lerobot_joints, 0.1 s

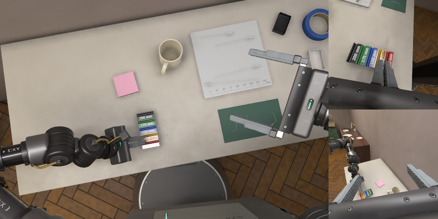R joints 107 47 -40 141 -65 7 -55, 385 -93 1363, 42 84 -34, 89 -33 31, 110. L joints 78 57 -112 141 -29 -20 -112, 319 145 902, 8 -66 -75, -99 -11 0, 5. Torso joints 751. Camera 295 61 1886, 12 -1 -99, -10 -99 -1
{"right_j1.pos": 106.7, "right_j2.pos": 47.4, "right_j3.pos": -40.1, "right_j4.pos": 141.1, "right_j5.pos": -64.7, "right_j6.pos": 7.2, "right_j7.pos": -54.9, "right_grip.pos": 100, "left_j1.pos": 78.0, "left_j2.pos": 56.9, "left_j3.pos": -112.3, "left_j4.pos": 141.4, "left_j5.pos": -28.7, "left_j6.pos": -20.2, "left_j7.pos": -111.9, "left_grip.pos": 4, "t1.pos": 750.9}

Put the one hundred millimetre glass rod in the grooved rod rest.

{"right_j1.pos": 106.6, "right_j2.pos": 47.4, "right_j3.pos": -40.1, "right_j4.pos": 141.1, "right_j5.pos": -64.7, "right_j6.pos": 7.2, "right_j7.pos": -54.9, "right_grip.pos": 100, "left_j1.pos": 75.5, "left_j2.pos": 59.8, "left_j3.pos": -112.8, "left_j4.pos": 141.1, "left_j5.pos": -27.7, "left_j6.pos": -19.0, "left_j7.pos": -116.7, "left_grip.pos": 0, "t1.pos": 750.9}
